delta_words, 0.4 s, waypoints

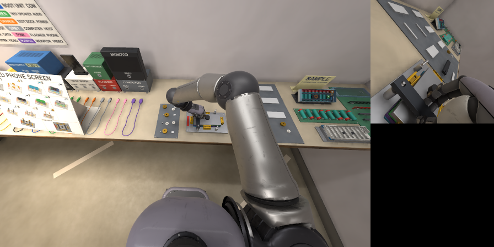R 69 545 385, 11 99 1, 99 -10 -4, 14, tips 12 26 104, 20 52 106, 5 52 105, -9 36 46. Base. Head 2 58. Camera 598, 0 85 53, 100 0 0

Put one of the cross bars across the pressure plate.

R right 2 down 8 tipleft 5 close 14t503525490i498487495m499487494r500500500 B500500500
